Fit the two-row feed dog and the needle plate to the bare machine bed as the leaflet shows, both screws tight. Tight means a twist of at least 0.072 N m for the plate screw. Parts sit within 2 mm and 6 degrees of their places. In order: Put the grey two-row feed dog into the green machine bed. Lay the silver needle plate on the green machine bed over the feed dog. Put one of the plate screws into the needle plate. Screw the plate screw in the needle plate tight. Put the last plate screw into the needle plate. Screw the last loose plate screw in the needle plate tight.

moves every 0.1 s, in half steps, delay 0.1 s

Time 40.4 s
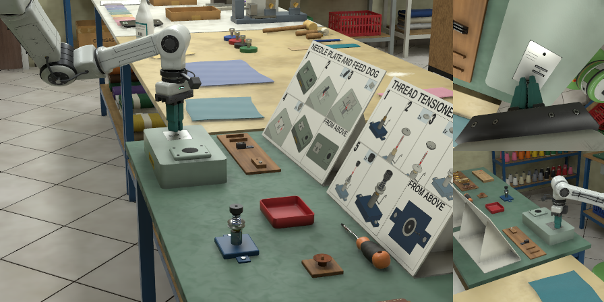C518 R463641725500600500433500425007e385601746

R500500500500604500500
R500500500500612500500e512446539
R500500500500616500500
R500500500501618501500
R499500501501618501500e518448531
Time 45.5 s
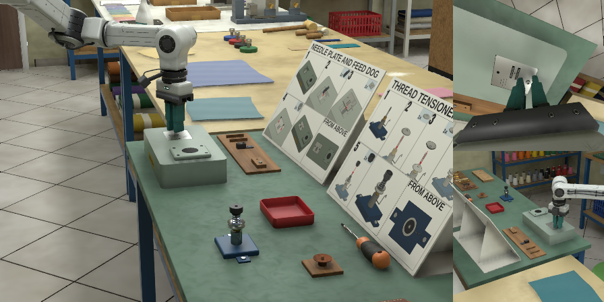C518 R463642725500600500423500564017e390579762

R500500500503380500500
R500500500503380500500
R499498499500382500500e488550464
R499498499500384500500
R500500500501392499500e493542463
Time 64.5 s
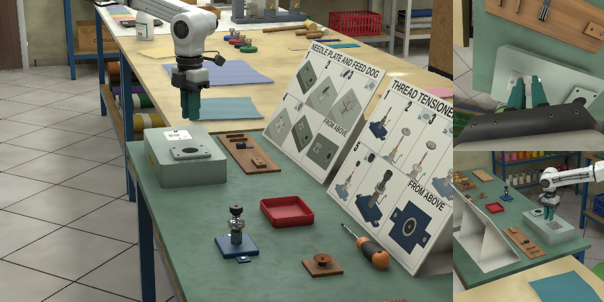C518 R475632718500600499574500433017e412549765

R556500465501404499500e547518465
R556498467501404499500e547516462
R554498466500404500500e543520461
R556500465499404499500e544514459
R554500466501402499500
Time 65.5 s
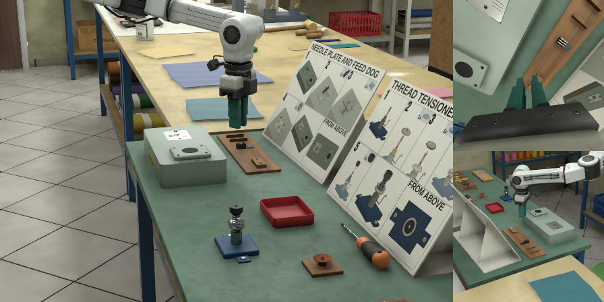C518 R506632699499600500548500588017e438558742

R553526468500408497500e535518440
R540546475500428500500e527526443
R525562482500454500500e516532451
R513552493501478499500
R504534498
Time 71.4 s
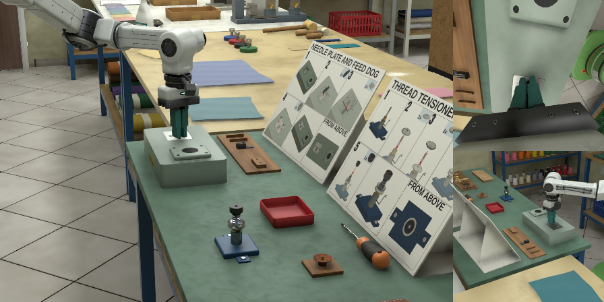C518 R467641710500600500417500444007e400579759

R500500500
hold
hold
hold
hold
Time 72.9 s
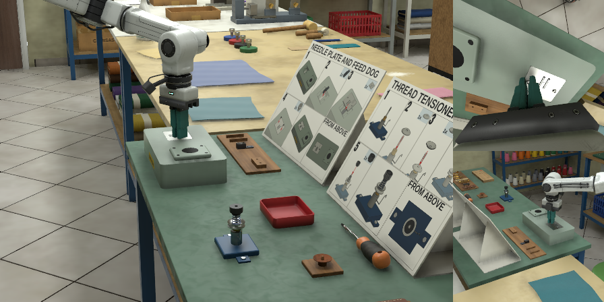C518 R467641710500600500434501575008e407565763

R500498500501618501500e521462504
R499498499500618500500
R500498500500618500500e518464501
R499498501500618500500
R499498501501618501500e517466500
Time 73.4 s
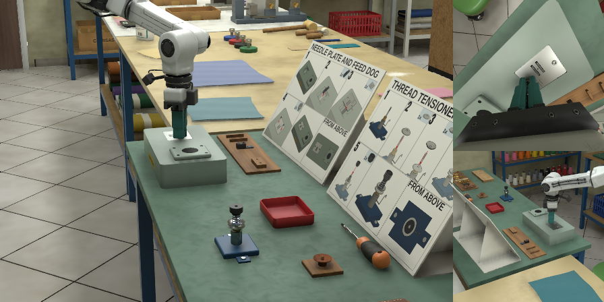C518 R467641709500600500536500593008e411556764

R499498501501618501500
R500498500501618501500e516472498
R500498500500616500500
R500498500500616500500e514474497
R500498500500618500500
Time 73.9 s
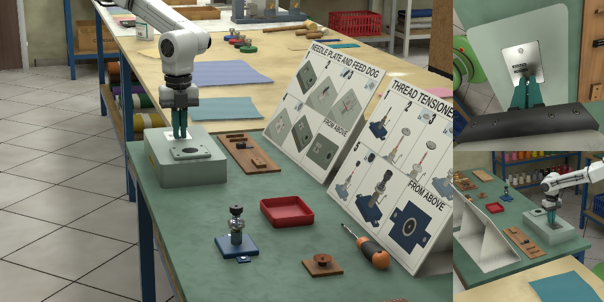C518 R467642709500600500599500511008e415549764

R500498500500618500500e517472494
R501498501500618500500
R501498501500618500500
R501498501500618500500e510482496
R500498500500616500500e506492497
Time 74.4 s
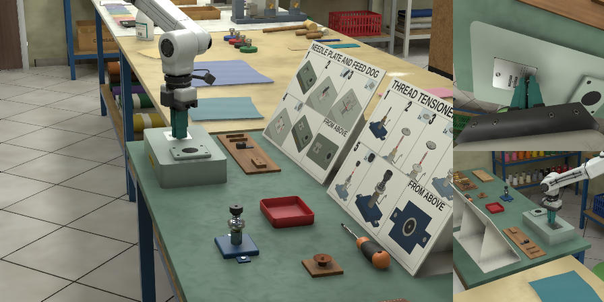C518 R467642709500600500555500417008e419543763

R500498500500606500500e496508502
R501498499500588500515
R501498499500552500509
R501498499500520500500
hold
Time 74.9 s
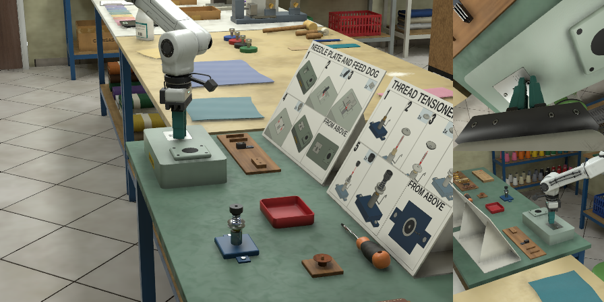C518 R467641709500600500484500401015e419542762

hold
hold
hold
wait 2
R500500500499462499500
R500500500499424499500
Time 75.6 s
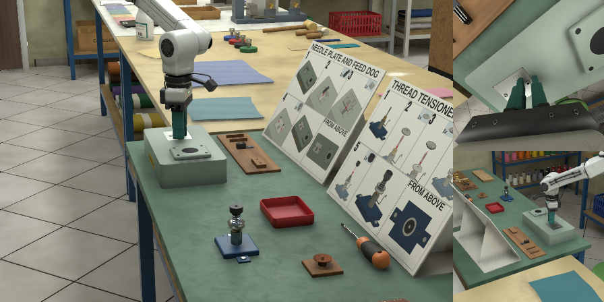C518 R467641709500600500483500401017e419542762

R499500501500400500500e492516503
R500498500501388499500
R500498500501382499500
R500500500500380500500e489520503
R500500500500380500500
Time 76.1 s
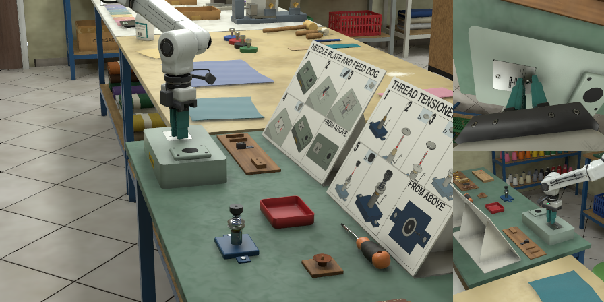C518 R467641709500600500567500426017e416547764

R500500500500380500500
R499500499500380500500
R500500500500380500500e489524500
R500498500501382499500
R499500501503382500500
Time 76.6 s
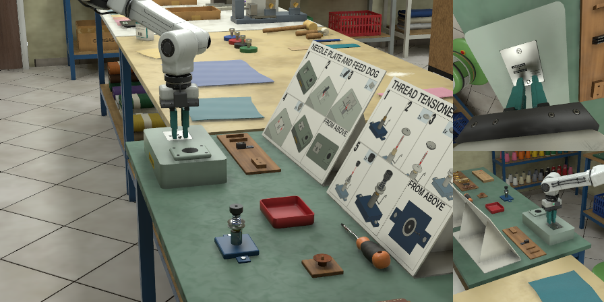C518 R467641709500600499596500528017e412554764

R499500499500380500500
R500500500500380500500e483534498
R500500500500380500500
R500500500500380500500
R500500500500382500500e483538492
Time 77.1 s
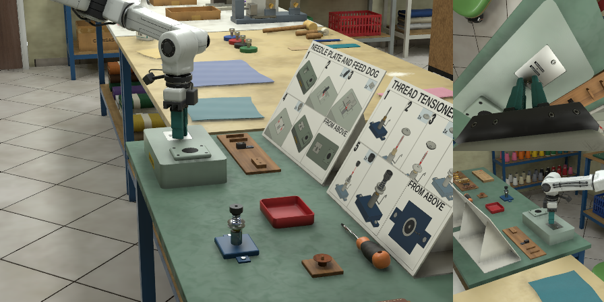C518 R467641710500600500518500598017e408563763

R500498500501382499500
R500498500503380500500
R499500499500380500500e481544485
R500500500500382500500
R500500500501382499500e481544482
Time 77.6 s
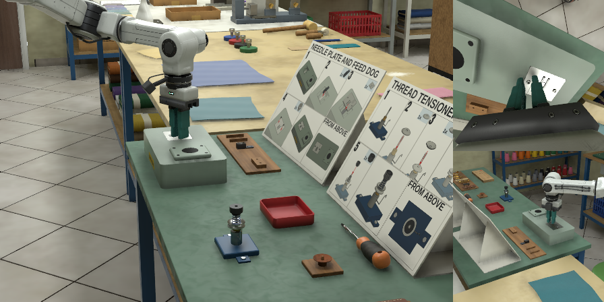C518 R467641710500600500420500559017e403575760

R499500499501380499500
R499500499500382500500e482548475
R500500500500394500500
R500500500501410499483
R500498500501446499500
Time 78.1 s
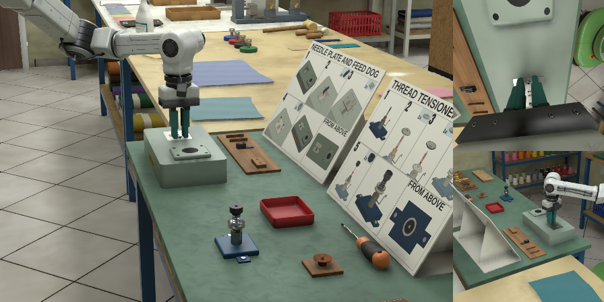C518 R467641710500600500409500458017e398588754

hold
hold
hold
R499500499
hold
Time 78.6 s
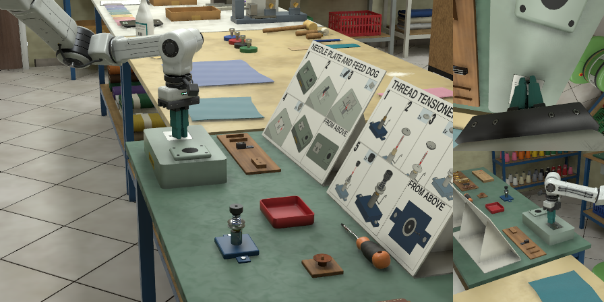C518 R467641710500600500422500438008e396591752

hold
R500500500499506501500
R500500500499536501500e509478514
R500500500500572500500
R500500500500598500500e516454526
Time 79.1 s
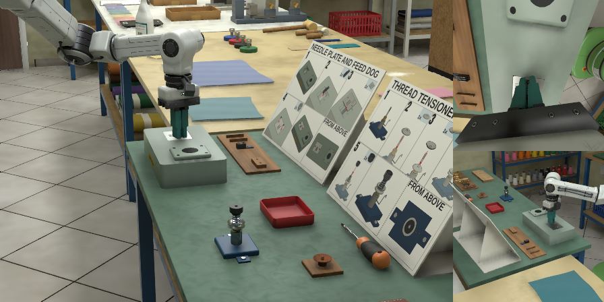C518 R467641710500600500412500453007e397589753

R500500500500612500500
R500500500500618500500e520450525
R500500500500620500500
R500500500500620500500e522450521
R500500500500620500500
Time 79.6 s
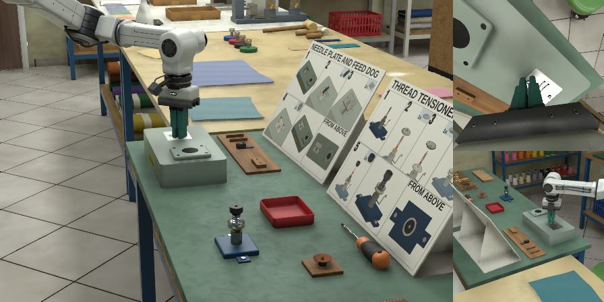C518 R467641709500600499416500554007e402577760

R500500500501620501500
R500500500500620500500e520456511
R500500500500620500500
R500500500500618500500e521458507
R500500500500618500500
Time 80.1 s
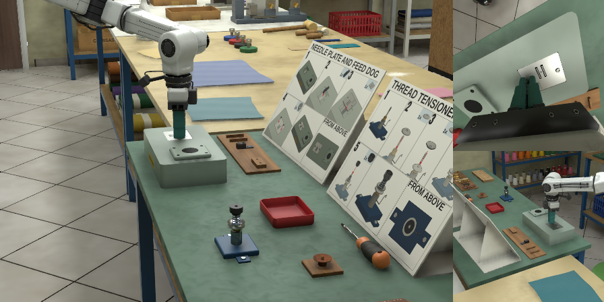C518 R467641710500600500511500599007e407565763

R500500500500620500500
R500500500500620500500e520460502
R500500500500620500500
R500500500500620500500
R500500500500618500500
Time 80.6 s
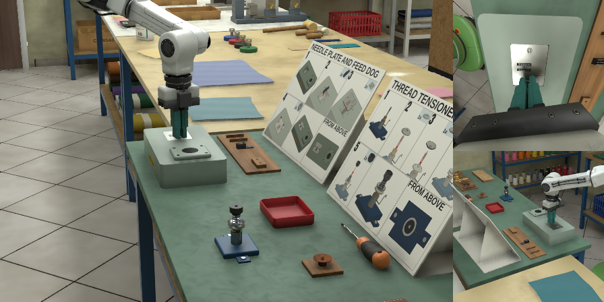C518 R467642710500600500594500534007e412555764

R500500500500618500500e517472497
R500500500500620500500
R500500500500620500500e515474495
R500500500500620500500
R500500500500620500500e517474494
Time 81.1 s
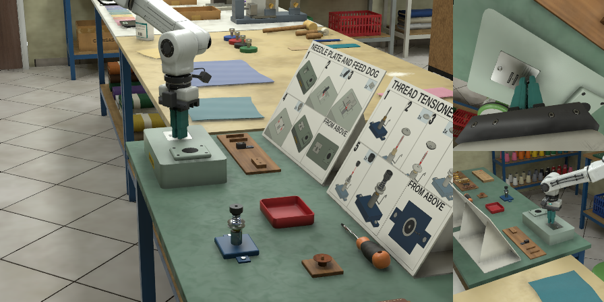C518 R467642710500600500573500431007e416548764

R500500500500616500500
R499500499501606501500
R499500499501590501514
R500500500500554500510
R500500500499520501500
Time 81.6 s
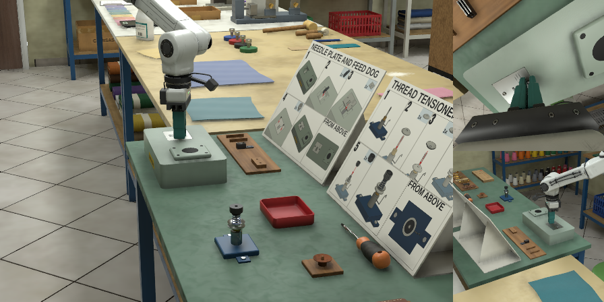C518 R467642709500600500487500401007e419543763

hold
hold
R499498499
hold
hold
hold
